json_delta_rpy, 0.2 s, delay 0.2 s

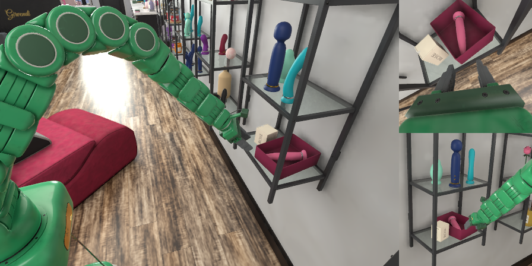R 826 98 888, 68 -19 -71, -39 -91 -12, 51. Camera 410 -482 1416, 29 77 -57, 93 -36 0

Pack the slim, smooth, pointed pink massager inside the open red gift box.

{"arm": {"position": {"x": -2.3, "y": 0.5, "z": -0.6}, "rotation": {"roll": 0.1, "pitch": 0.1, "yaw": -0.3}}}
